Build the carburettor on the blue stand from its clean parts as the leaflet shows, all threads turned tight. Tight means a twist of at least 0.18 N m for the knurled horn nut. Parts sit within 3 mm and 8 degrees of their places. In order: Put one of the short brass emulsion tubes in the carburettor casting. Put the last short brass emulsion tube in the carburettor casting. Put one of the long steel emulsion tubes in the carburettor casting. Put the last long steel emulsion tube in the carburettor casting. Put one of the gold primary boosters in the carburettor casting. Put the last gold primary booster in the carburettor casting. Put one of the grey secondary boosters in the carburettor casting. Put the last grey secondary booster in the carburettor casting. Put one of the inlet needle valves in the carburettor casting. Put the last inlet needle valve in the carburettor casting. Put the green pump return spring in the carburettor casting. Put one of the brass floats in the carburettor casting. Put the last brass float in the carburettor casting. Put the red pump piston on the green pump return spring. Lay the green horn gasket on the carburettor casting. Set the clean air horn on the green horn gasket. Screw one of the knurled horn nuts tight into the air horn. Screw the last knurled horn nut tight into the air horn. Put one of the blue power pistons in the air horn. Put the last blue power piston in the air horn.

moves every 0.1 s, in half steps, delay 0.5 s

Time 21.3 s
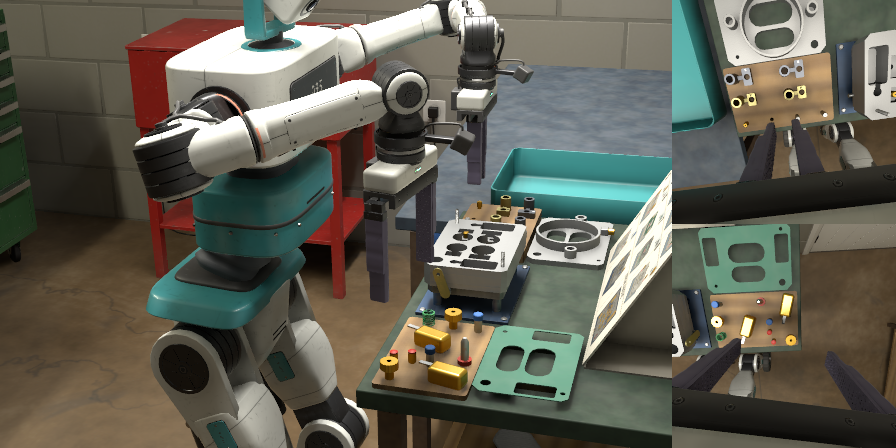C523 R513661578500600500450500413128e442610560 L554675709500600499468499405025e550612784

L501510502
hold
hold
hold
hold
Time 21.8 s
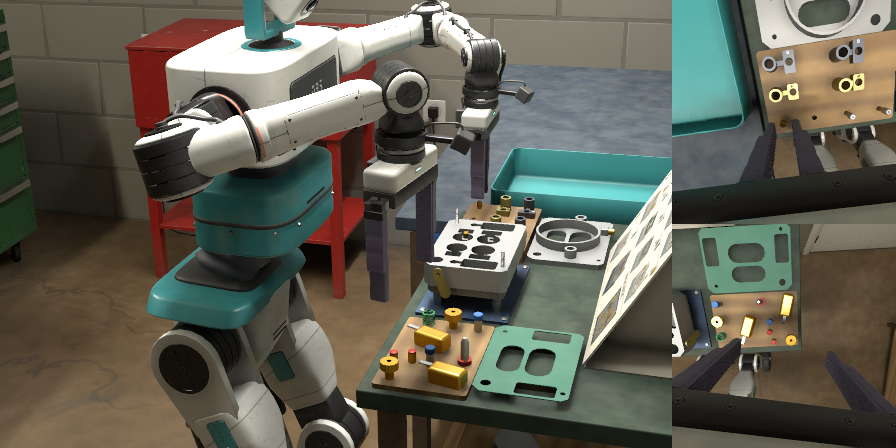C523 R513661578500600500450500413128e442610560 L558689726500600499468499405025e541621799

L500506500
L500514500
L499516498
L499514498
L500508500
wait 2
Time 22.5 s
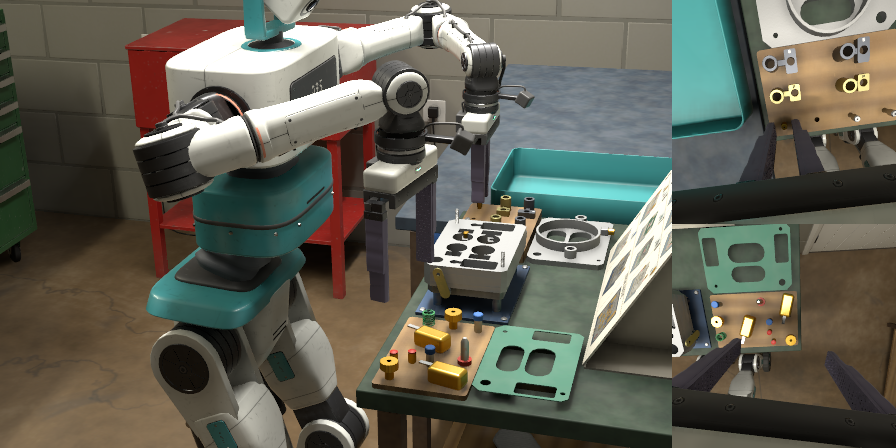C523 R513661578500600500450500413128e442610560 L558690726500600500468500405025e541621799

L500500500500500500475
hold
hold
hold
hold
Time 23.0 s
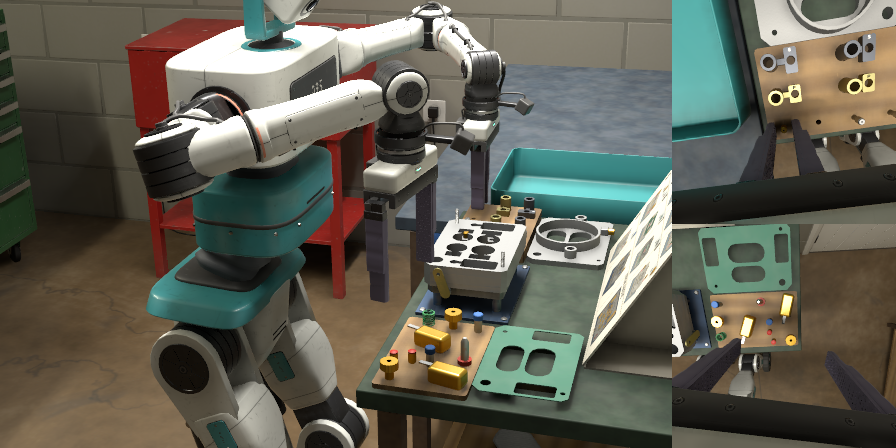C523 R513661578500600500450500413128e442610560 L558693726500600500468500405025e541622799

hold
L500494500
L500484500
L501466497e501482497
L497444490e504472494
L494430474
L490428454
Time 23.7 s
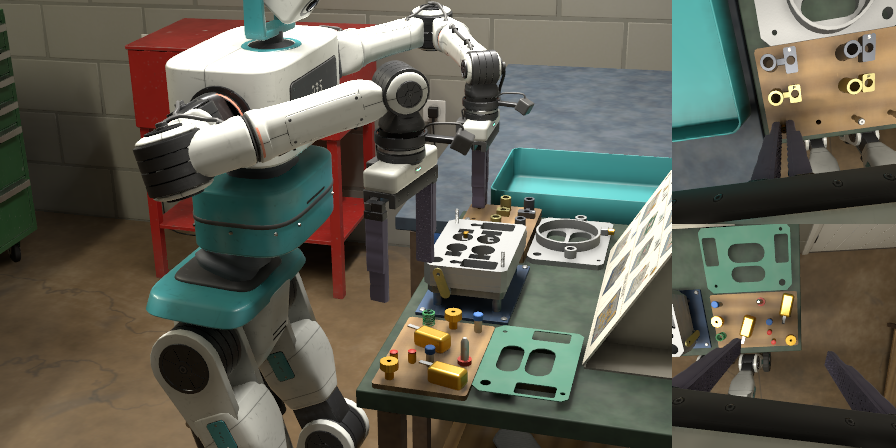C523 R513661578500600500450500413128e442610560 L558693726500600500468500405009e541622799

L486434433
L481446420
L480458412
L479466407
L479474405e527468412
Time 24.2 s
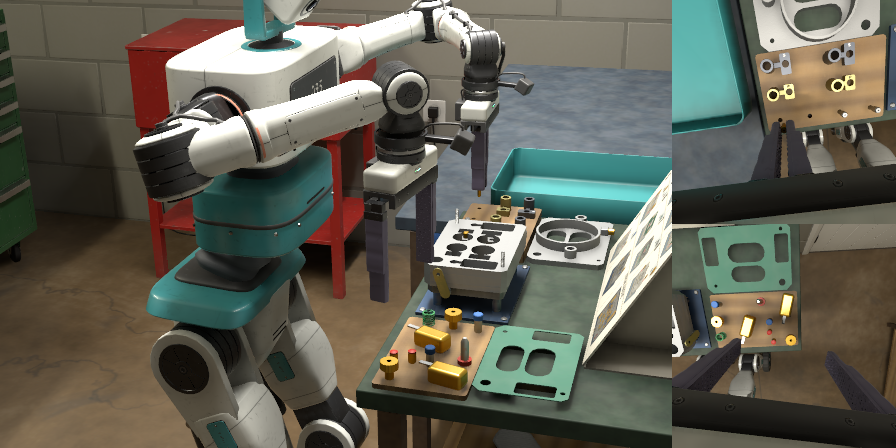C523 R513661578500600500450500413128e442610560 L557682723500600500468500405009e542617797

L479480405e520470411
L478484404e514476405
L477490402
L477494402
L478498404
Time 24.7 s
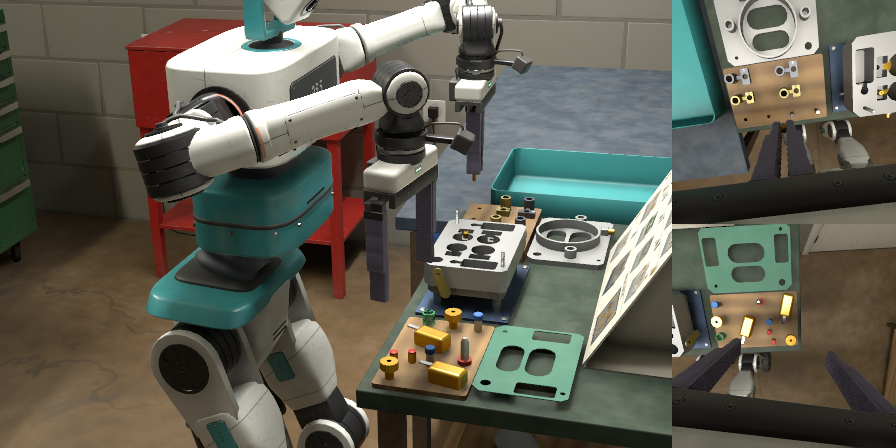C523 R513661578500600500450500413128e442610560 L552667701500600501468501405009e553608775

L479504403
L479508403
L478514404e478498408
L479522405
L482532417
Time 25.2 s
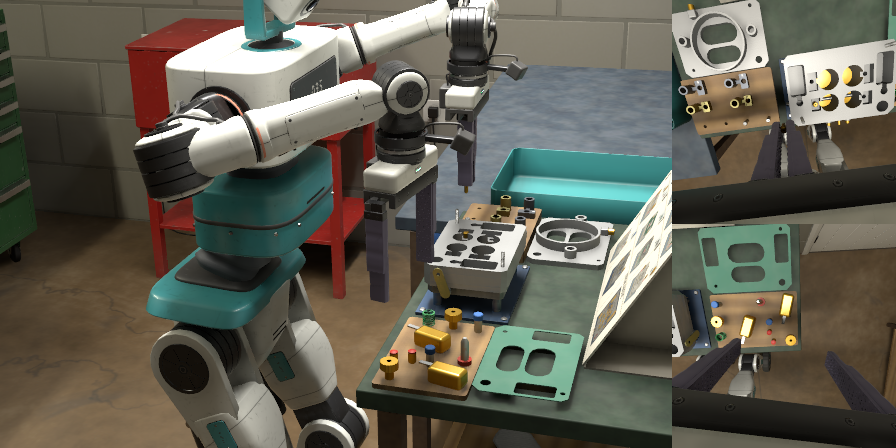C523 R513661578500600500450500413128e442610560 L545663674500600501468501405009e556602748

L488542437
L494542462
L498534487
L499522498
hold
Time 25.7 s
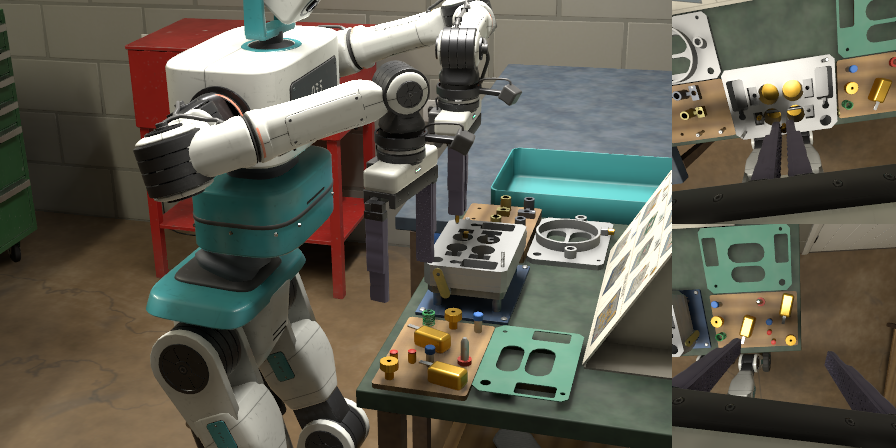C523 R513661578500600500450500413128e442610560 L538666647499600501468501405009e551602721

hold
hold
hold
hold
L500502500
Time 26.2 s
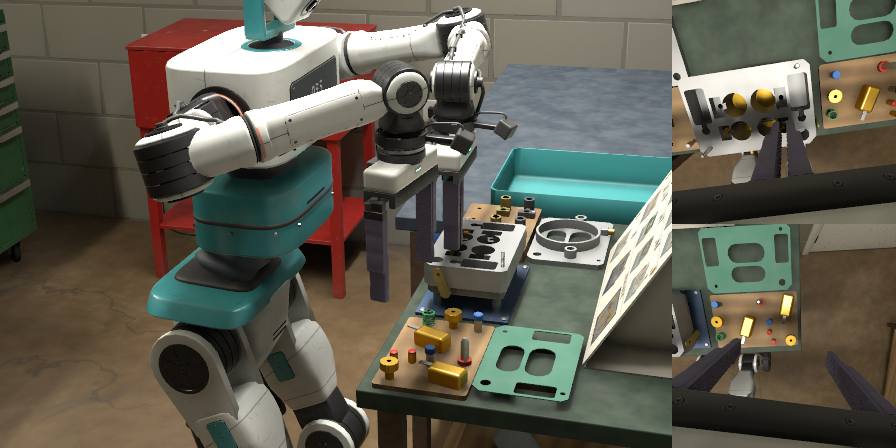C523 R513661578500600500450500413128e442610560 L536676638500600500468500405009e548608712

L502502499
L502506499
L500510500
L500512500
L500508500
L500504500
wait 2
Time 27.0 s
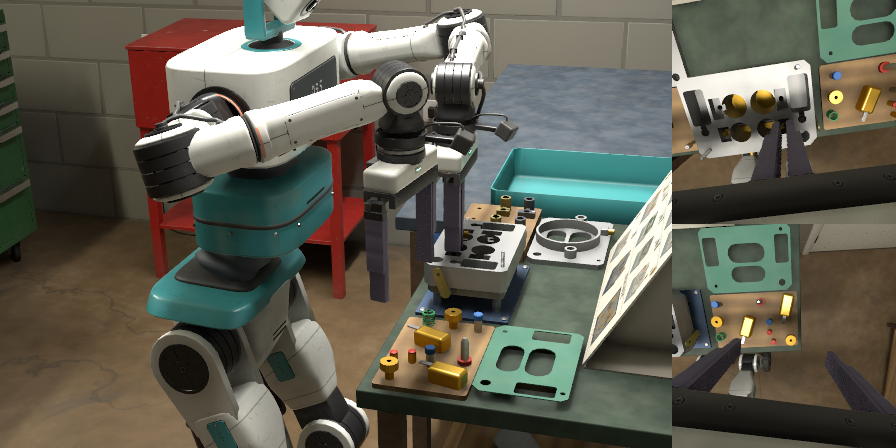C523 R513661578500600500450500413128e442610560 L537677638500600500468500405009e548608712

L501500502500500500510
L501500502500500500507
L500500500
hold
L500498500
L499488503
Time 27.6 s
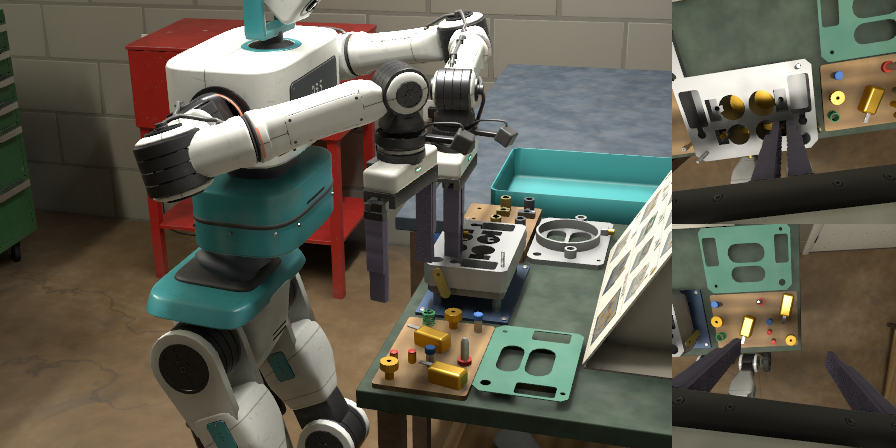C523 R513661578500600500450500413128e442610560 L536679638500600500468500405009e549609712

L501476506500500500509
L505464531e508474529
L509456561
R501500502 L512458581
L515466591
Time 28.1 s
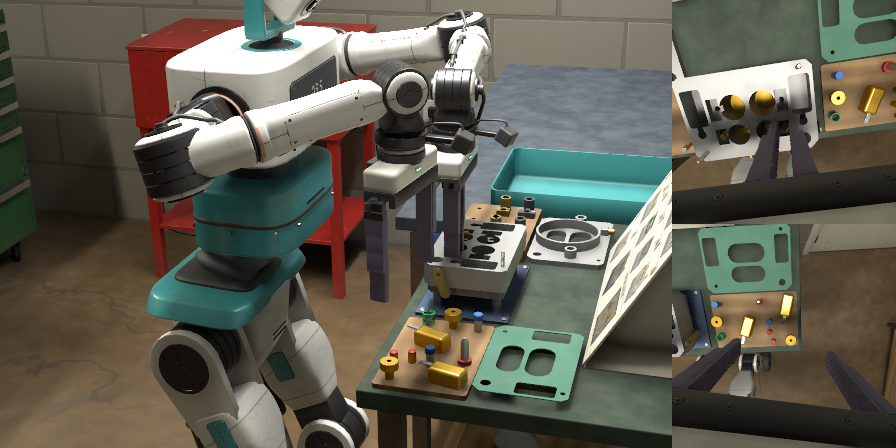C523 R513661578500600500450500413128e442610560 L537679638500600500468500405016e549609712

L515476596
L514486598e512490595
L514502598
L515520596
L513544583
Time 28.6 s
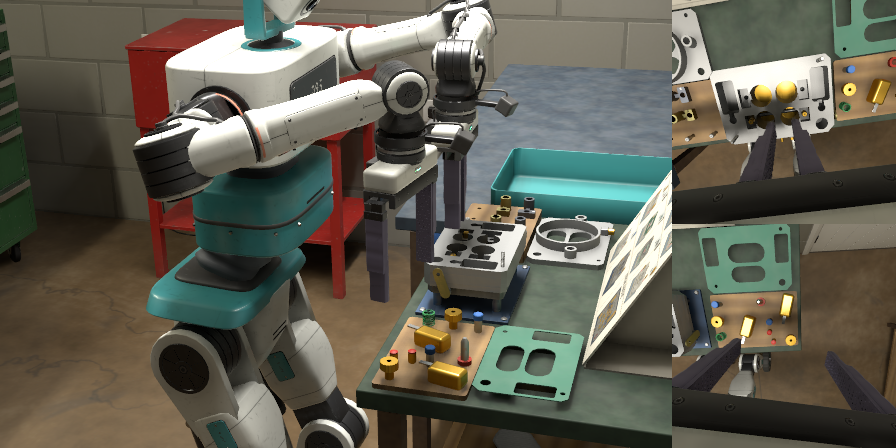C523 R513661578500600500450500413128e442610560 L539669650500600499468499405025e552604724

L511564566
L507574544
L504574525
L502558513
L500538504e502510504
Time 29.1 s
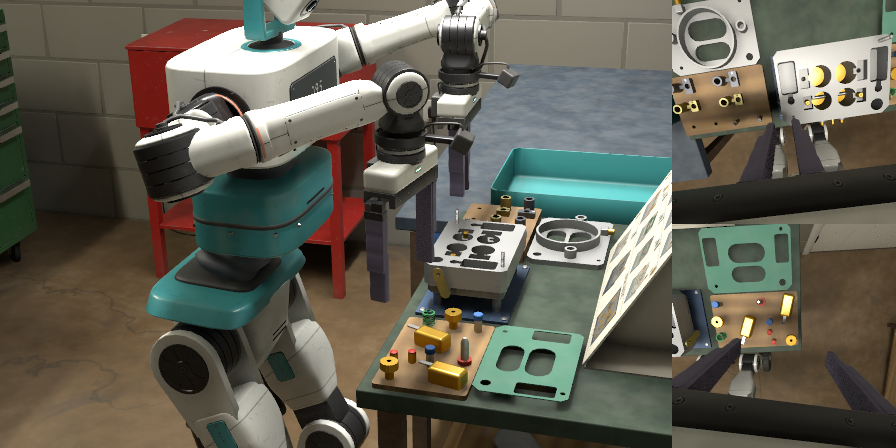C523 R513661578500600500450500413128e442610560 L543667677500600499468499405025e556604751

L500520500
hold
hold
hold
hold
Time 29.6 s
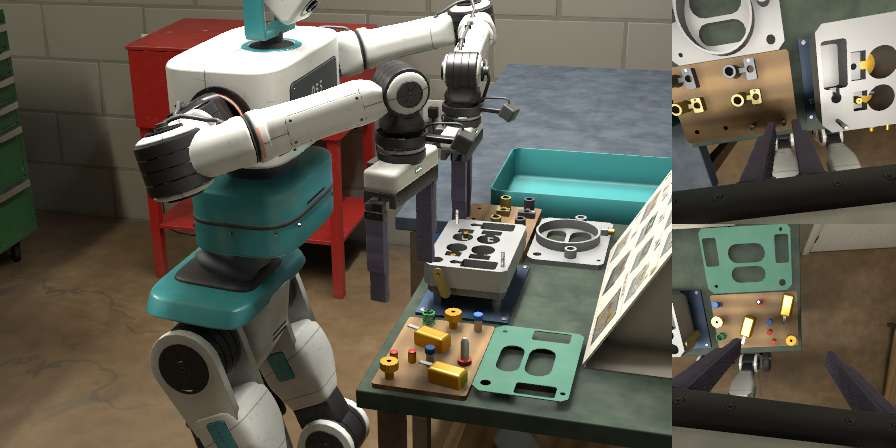C523 R513661578500600500450500413128e442610560 L545685688500600500468500405025e558614762

L500506500
L499514498
L499516498
L500514500
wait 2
L500500500500500500475
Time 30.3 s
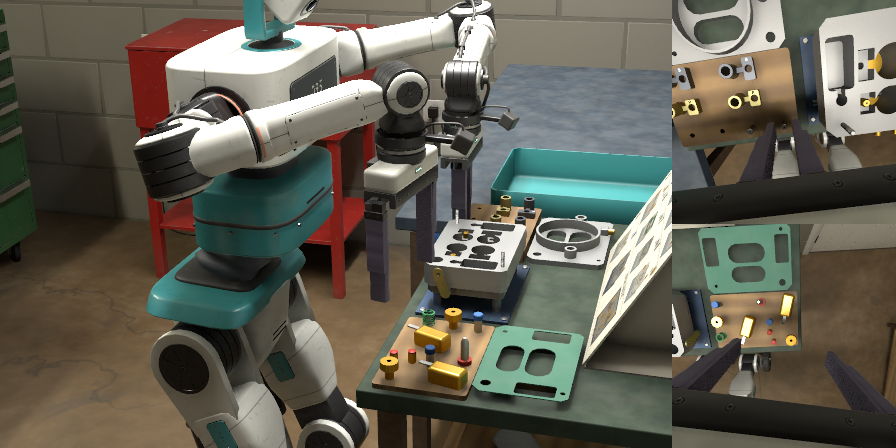C523 R513661578500600500450500413128e442610560 L545688688500600500468500405025e558614762

hold
hold
hold
hold
hold
hold
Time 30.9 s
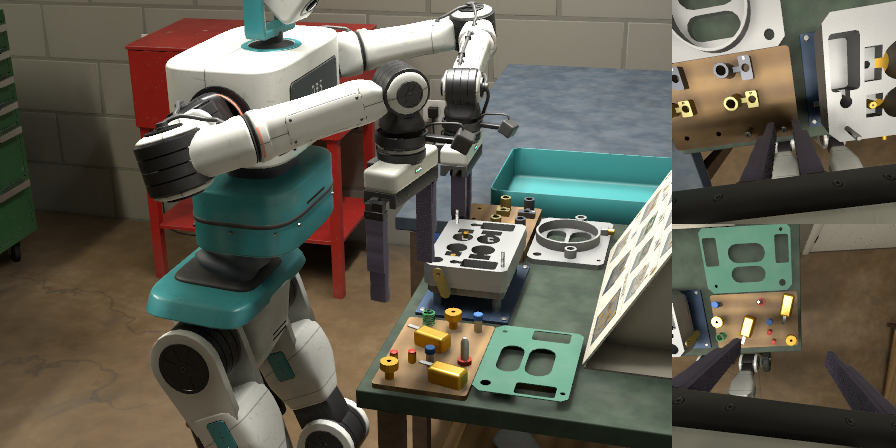C523 R513661578500600500450500413128e442610560 L545691688500600500468500405025e558616761

L500490500
L500478500
L501458497
L504440494
L507428478
L514424461
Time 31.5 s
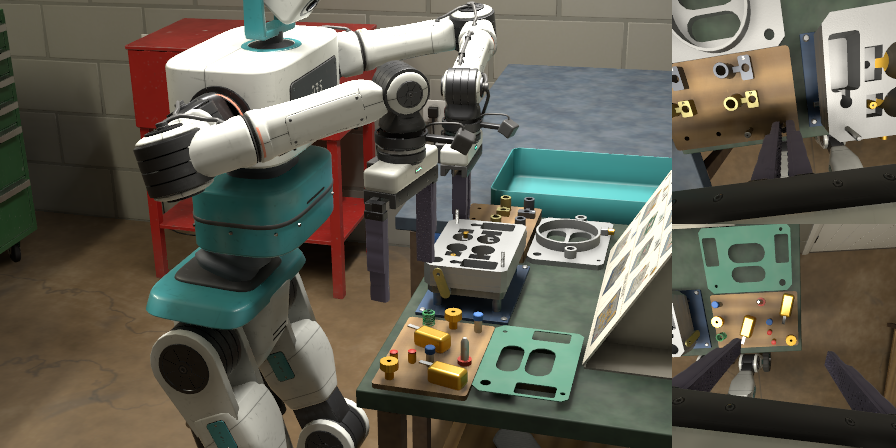C523 R513661578500600500450500413128e442610560 L545691688500600500468500405009e558616761

L519434441
L523452427e498470429
L528474418
L529492416
L523518427
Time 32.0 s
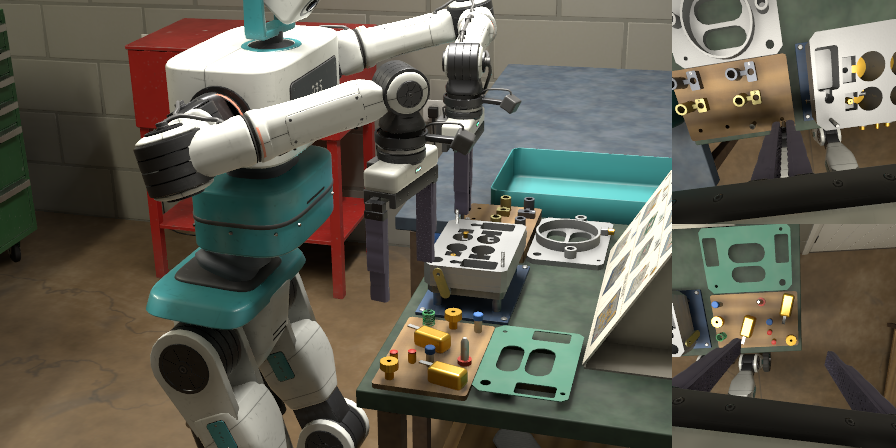C523 R513661578500600500450500413128e442610560 L546678686500600500468500405009e557610760

L519534445
L512536471
L503528492
L500514500
hold
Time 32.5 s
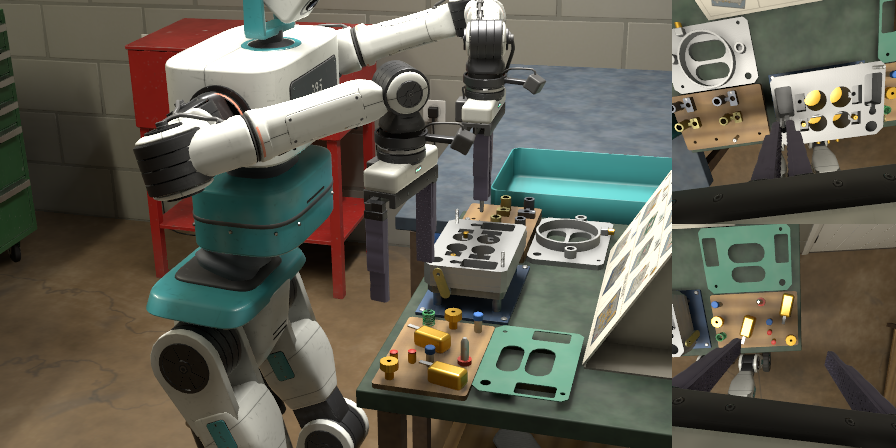C523 R513661578500600500450500413128e442610560 L552667665499600501468500405009e556604740

hold
hold
hold
L500502500
hold
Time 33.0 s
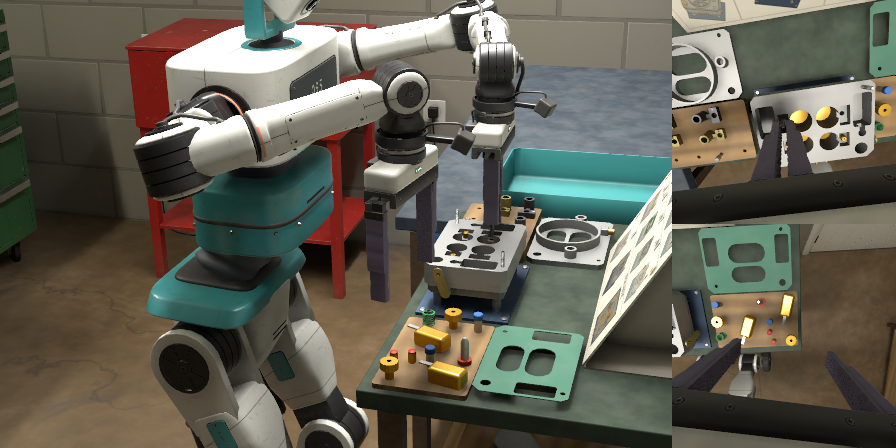C523 R513661578500600500450500413128e442610560 L554674658500600500468500405009e556608733

L500504500
L500508500
L500512500
L500512500
L500510500
L500510500
L500512500
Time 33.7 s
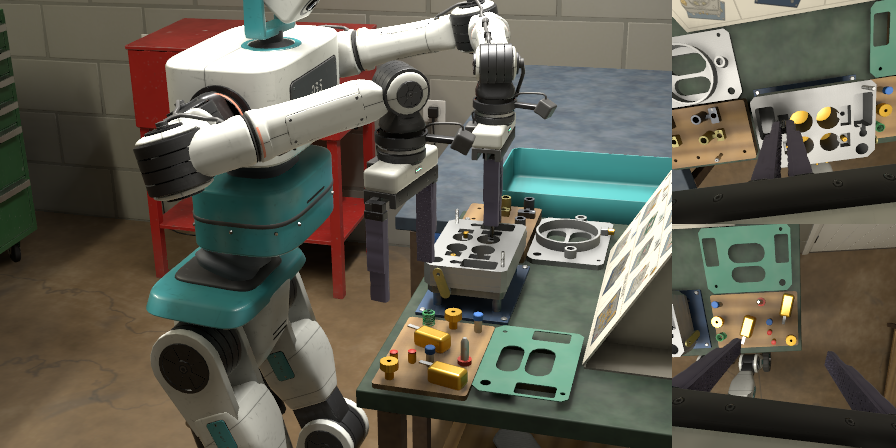C523 R513661578500600500450500413128e442610560 L554675658500600500468500405009e556609733

hold
hold
hold
L500500500500500500510
L500500500500500500507
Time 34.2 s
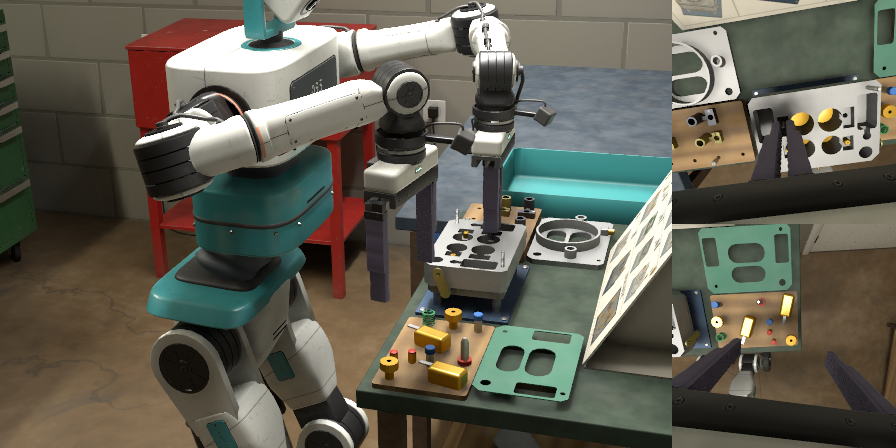C523 R513661578500600500450500413128e442610560 L554678658500600500468500405009e557610733

hold
hold
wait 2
L499494503
L499482507
L498476526500500500509e500480527
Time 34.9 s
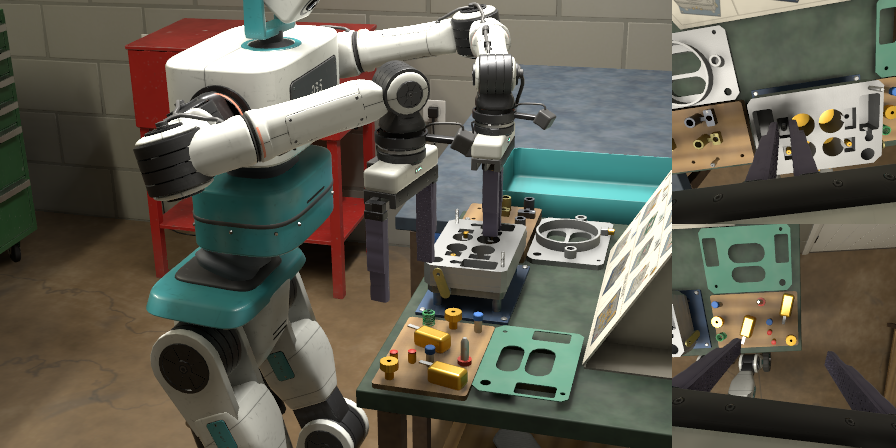C523 R513661578500600500450500413128e442610560 L554679658500600500468500405019e557611733

L493480562
L488490591
L487502601
L486514604
L486524604
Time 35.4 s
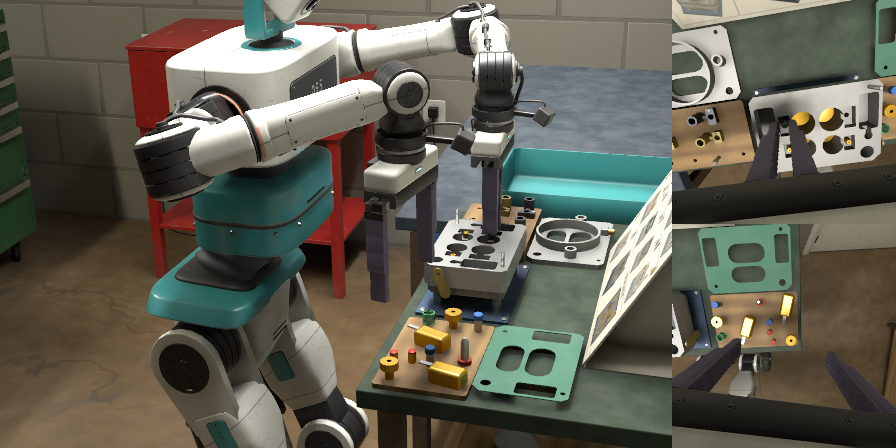C523 R513661578500600500450500413128e442610560 L554677659500600500468500405016e557610734

L487534597e484516591
L490546581e482516574
L492548556e487522554
L496540527
L497526508
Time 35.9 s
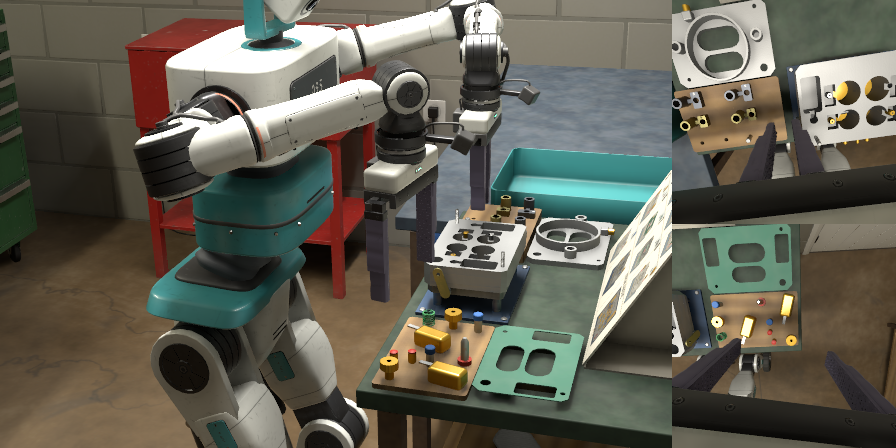C523 R513661578500600500450500413128e442610560 L552675682500600499468499405025e557609757

hold
L502502499
L502500499
hold
hold
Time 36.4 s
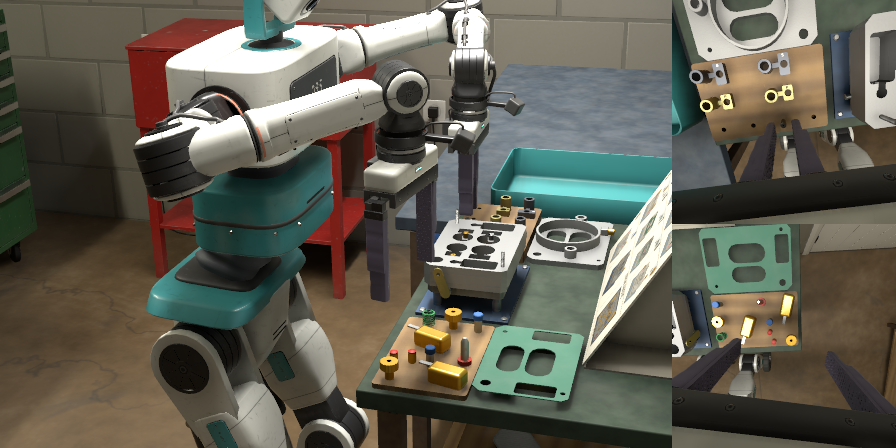C523 R513661578500600500450500413128e442610560 L549687700500600499468499405025e554614776

L500506500
L500514500
L500516500
L500514500
hold
L498504501
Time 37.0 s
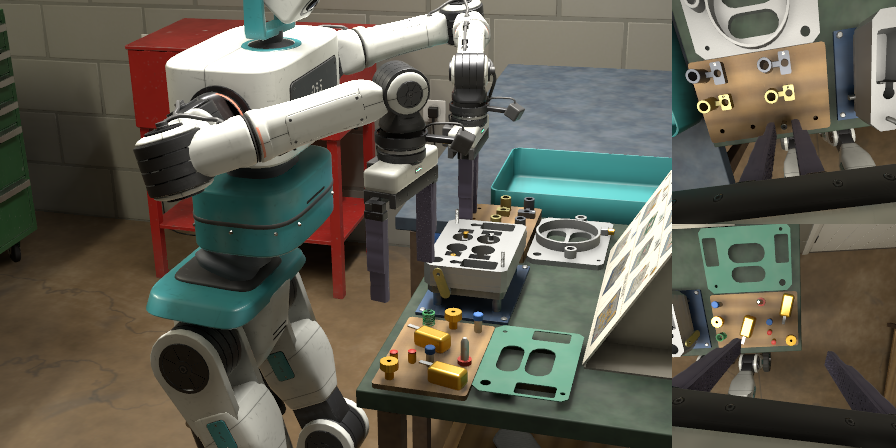C523 R513661578500600500450500413128e442610560 L549688701500600500468500405025e554615775

L500502500500500500475
L500500500
hold
hold
hold
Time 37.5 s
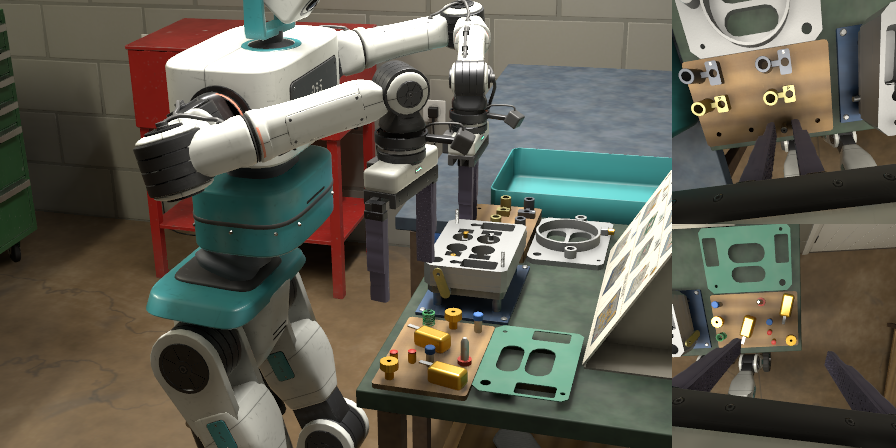C523 R513661578500600500450500413128e442610560 L549691701500600500468500405025e555617775

hold
L500498500
L500488500
L501472497
L500450491
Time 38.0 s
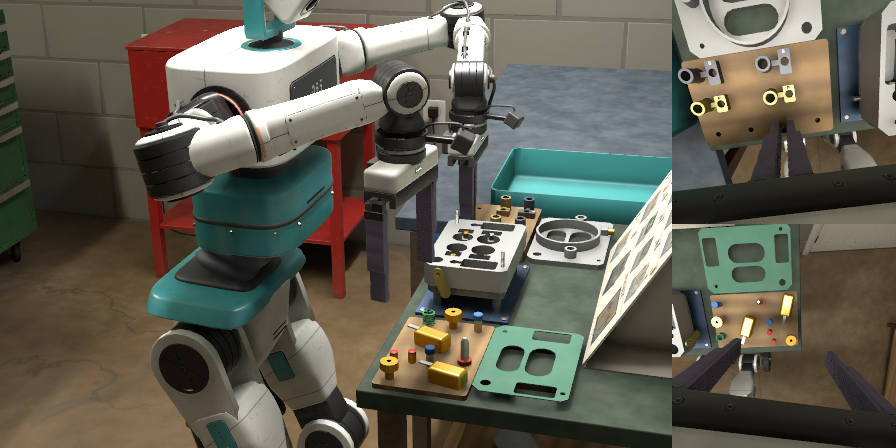C523 R513661578500600500450500413128e442610560 L549691701500600500468500405009e555617775

L500432478
L498428452
L498432427
L496446410e510460410
L496458401
L497470398
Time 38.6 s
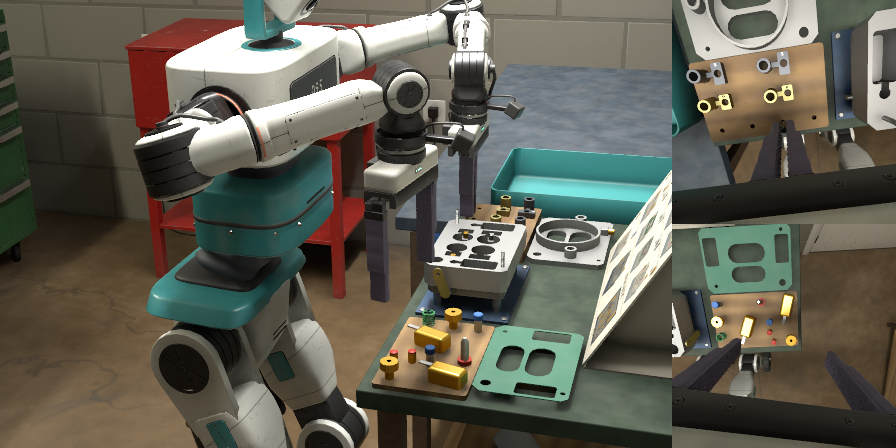C523 R513661578500600500450500413128e442610560 L549685700500600500468500405009e554614775

L498478395
L499486393
L499494393
L497504394e474498401
L498514395
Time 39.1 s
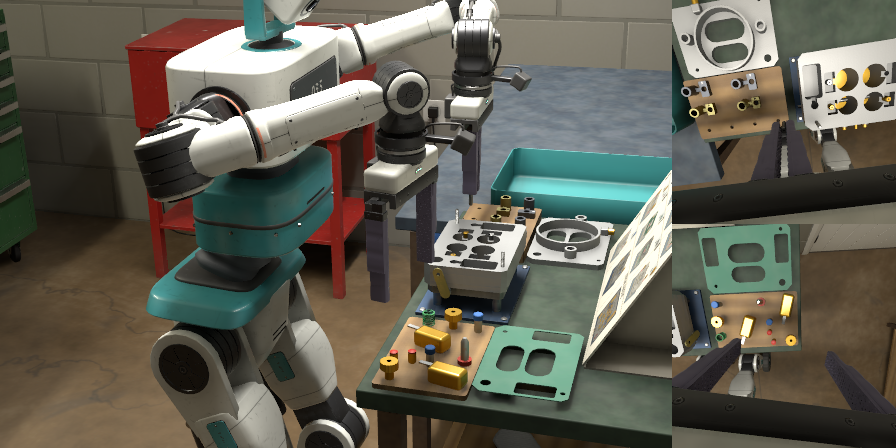C523 R513661578500600500450500413128e442610560 L548668679499600501468501405009e557604753

L500526408
L500538430
L501538462
L503532487
L504518498
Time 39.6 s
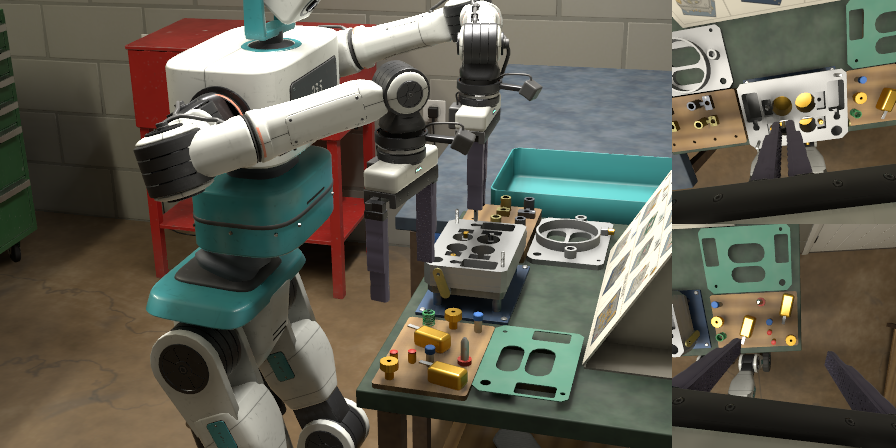C523 R513661578500600500450500413128e442610560 L547665650499600501468501405009e552603724

hold
L501502502
hold
hold
hold
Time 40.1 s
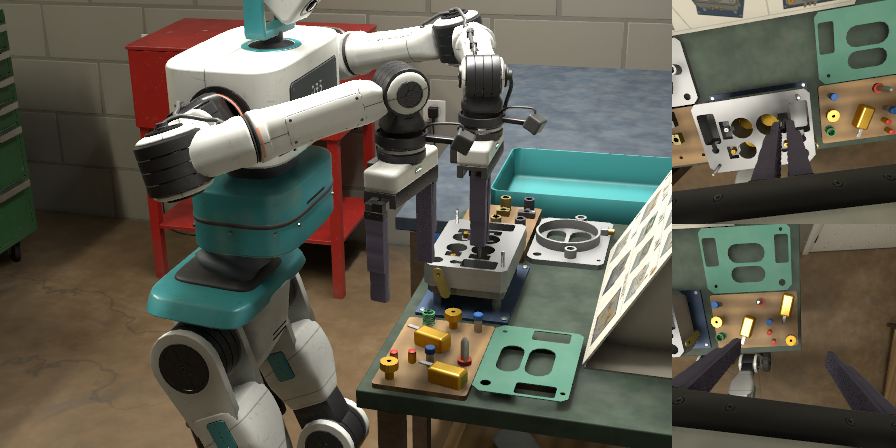C523 R513661578500600500450500413128e442610560 L546673634500600500468500405009e546608709

hold
L500502500
L500504500
L500508500
L500512500
L500512500
L500510500
L500510500
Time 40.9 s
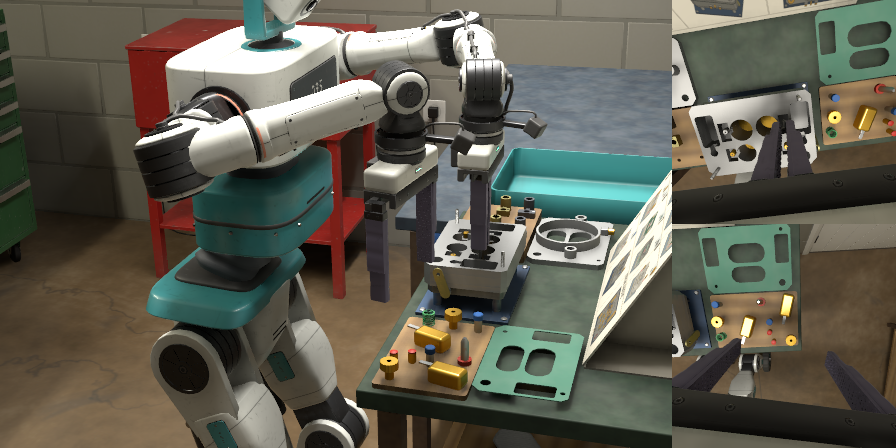C523 R513661578500600500450500413128e442610560 L546674634500600500468500405009e547609709

L500510500
L500506500
hold
hold
L500500500500500500510
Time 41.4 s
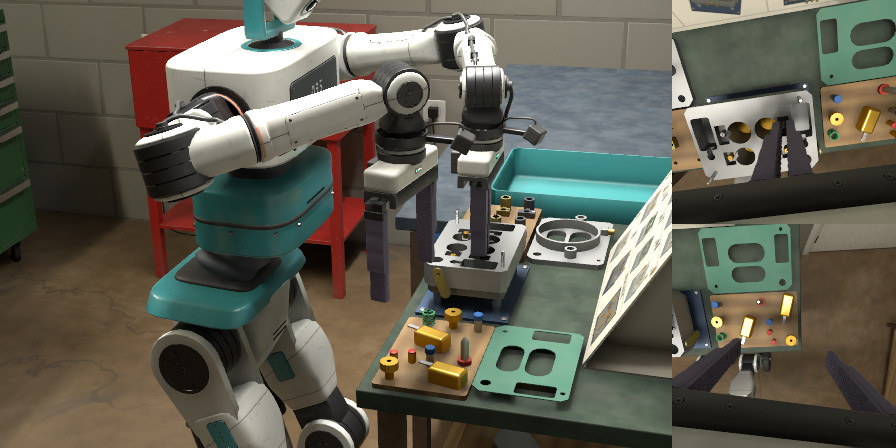C523 R513661578500600500450500413128e442610560 L547677634500600500468500405009e547610709

L500500500500500500507
hold
hold
L499496503
L500484504500498500500
L504474516500494500516
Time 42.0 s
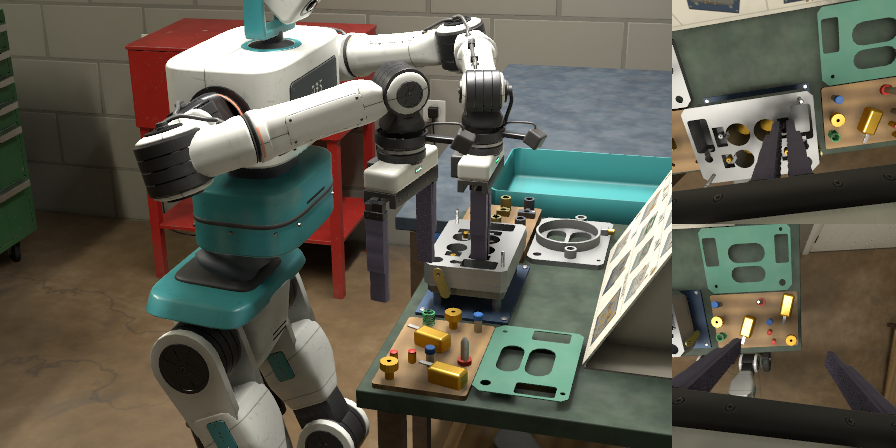C523 R513661578500600500450500413128e442610560 L547679634500600500468500405009e547611709

L511472548500488500500e518474545
L518474579500484500500e529472579
L522484596500484500500e532482594
L524492604500484500500e530492602
L523500607501484502500e522498605
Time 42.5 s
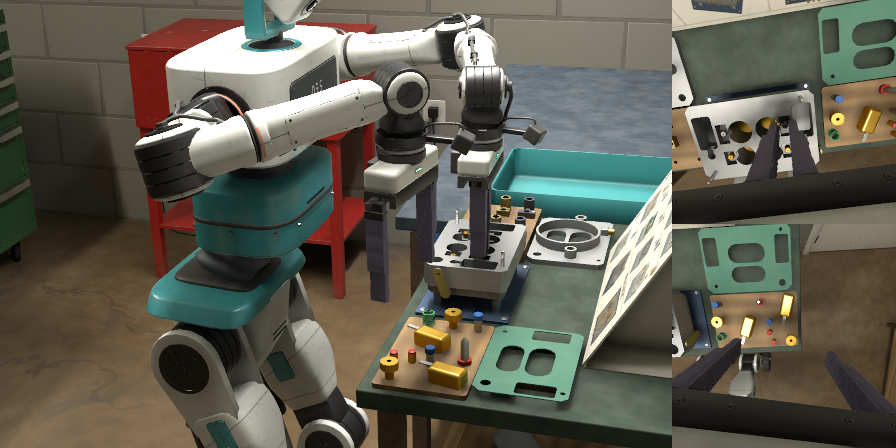C523 R513661578500600500450500413128e442610560 L547676635500600500469500405016e547610710

L523506607501484502500e514500603
L525512606503486501500
L524516604503486501500
L522524604503484501500
L521532599502484499500
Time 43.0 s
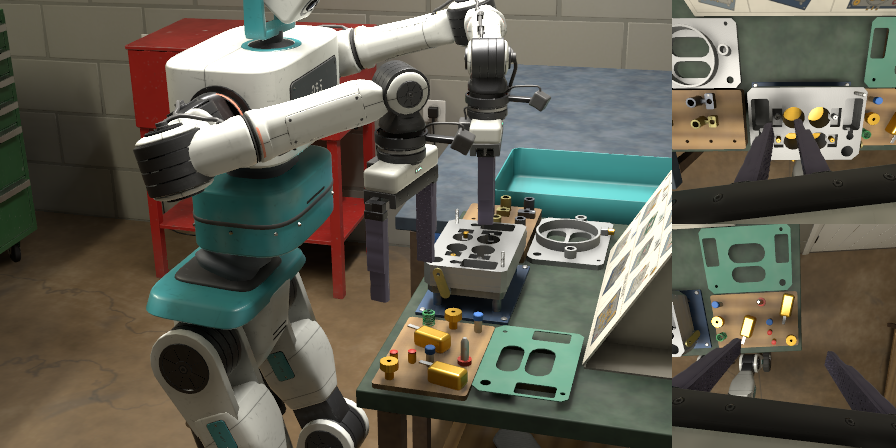C523 R513661578500600500450500413128e442610560 L552672659501600499483499401032e555605731

L519544585500486500500
L514550562501488502500e487522558
L508544534503492501500
L503530510502496499500
L501514502
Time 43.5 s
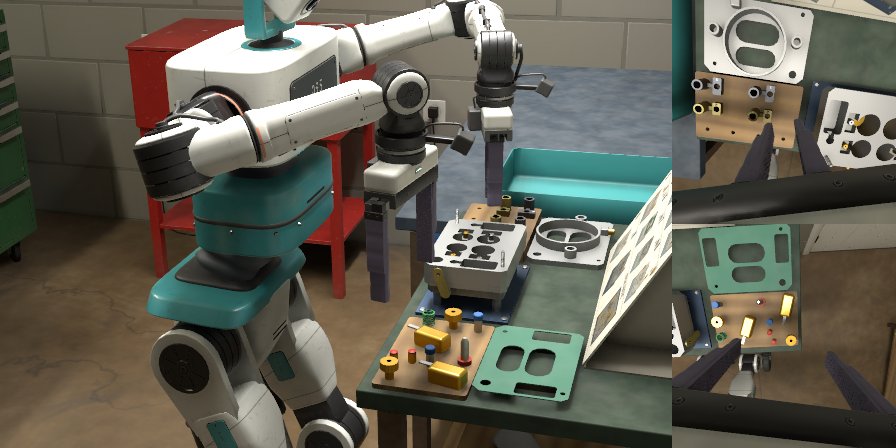C523 R513661578500600500450500413128e442610560 L559676688500600499498499400032e557608760

hold
L500500500
hold
hold
L500508500
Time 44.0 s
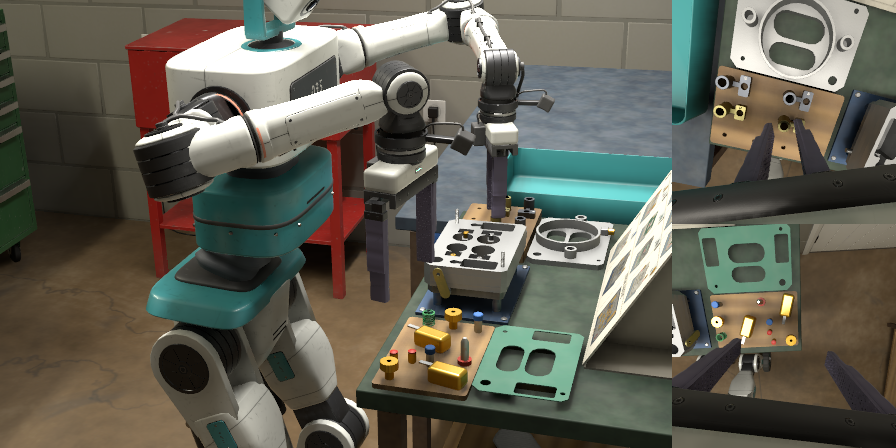C523 R513661578500600500450500413128e442610560 L562687699500600500506500400032e555613774

L502518499
L502520499
L500516500
hold
L500502500
L500500500500500500468
hold
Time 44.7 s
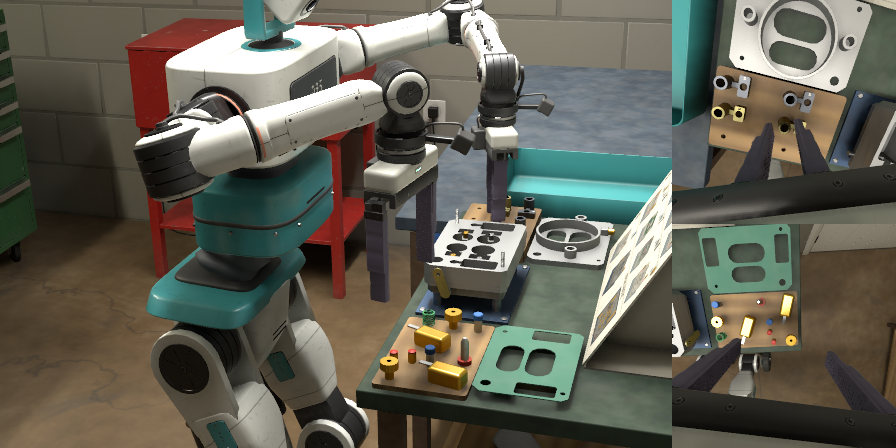C523 R513661578500600500450500413128e442610560 L562689699500600500506500400032e555614774

hold
hold
hold
hold
L500498500
L500488500
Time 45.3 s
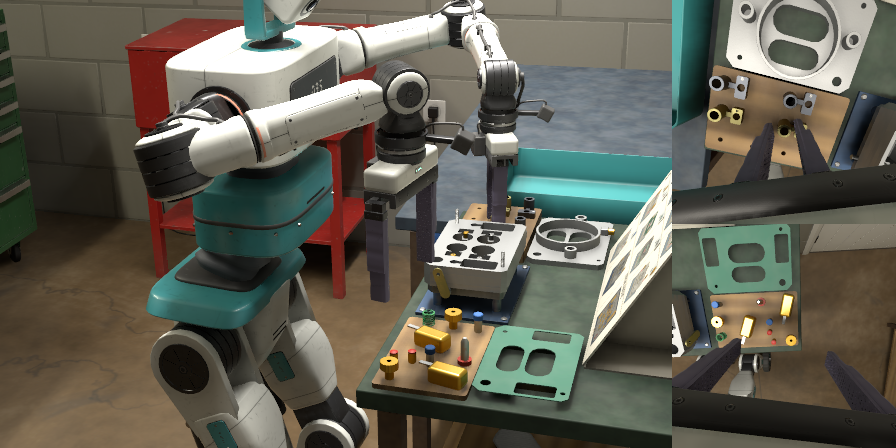C523 R513661578500600500450500413128e442610560 L562691699500600500506500400032e555615774

L499472498
L495448491
L492430480
L484424461e503458462
L477430442e506456445
L473446429e507464429
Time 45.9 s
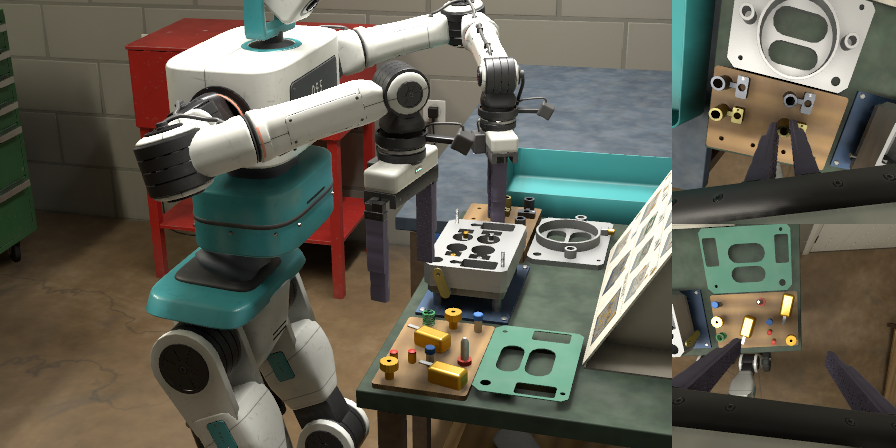C523 R513661578500600500450500413128e442610560 L562689699500600500506500400018e555615774

L468460420e506472423
L465472414e503478418
L463482411e498482413
L462492409
L462498409
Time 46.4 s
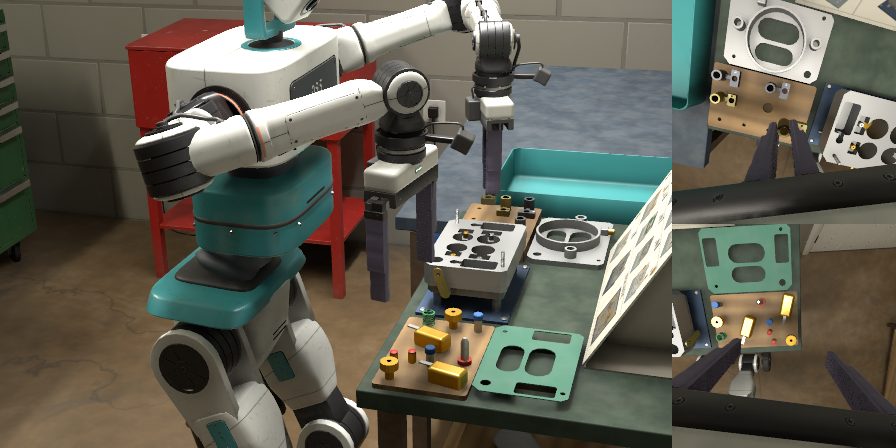C523 R513661578500600500450500413128e442610560 L558671689500600500506500400018e555606766

L463508411
L465516414
L469526426
L474534441e485514445
L487532466498498501500e492510471
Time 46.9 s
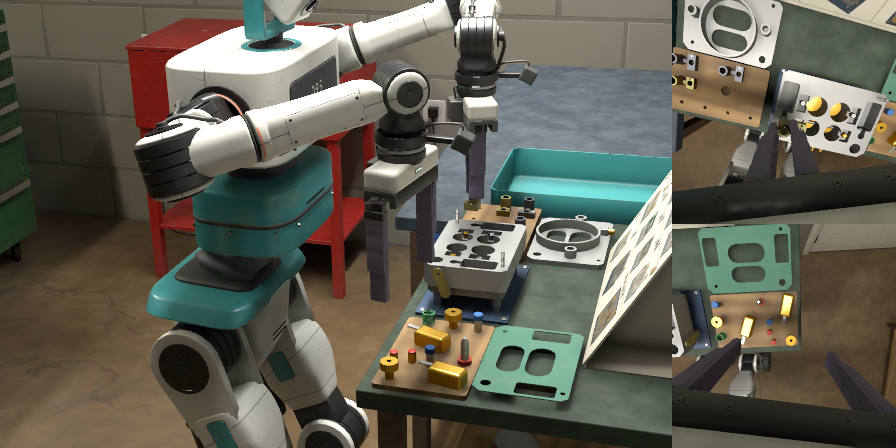C523 R513661578500600500450500413128e442610560 L547665665500600501506501400018e555600741

L497526490
L500514500
R500500500
L500500500
hold
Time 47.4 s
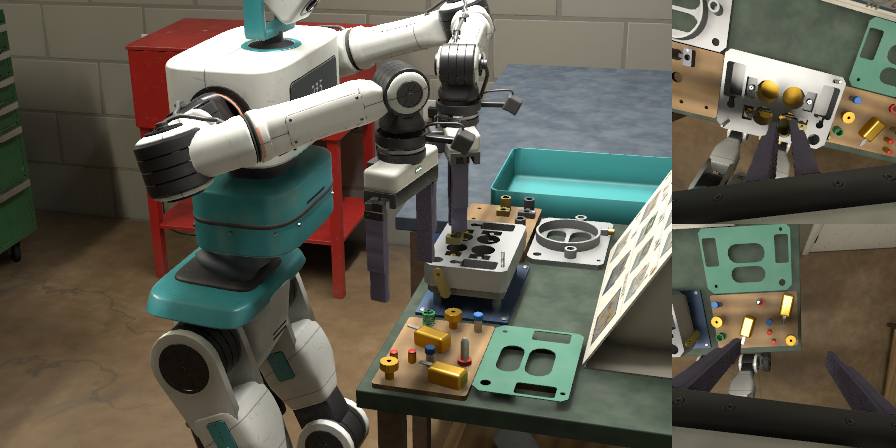C523 R513661578500600500450500413128e442610560 L538672645500600501506501400018e550603720

hold
hold
L500500500
L500502500
L500506500
L500510500
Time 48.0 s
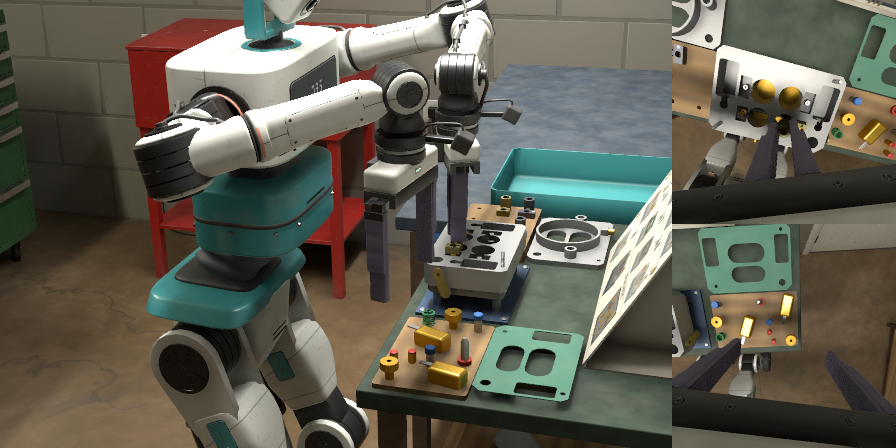C523 R513661578500600500450500413128e442610560 L538674644500600500507500400018e550604718

L500512500
L500510500
L500510500
L500510500
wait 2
L500500500500500500510
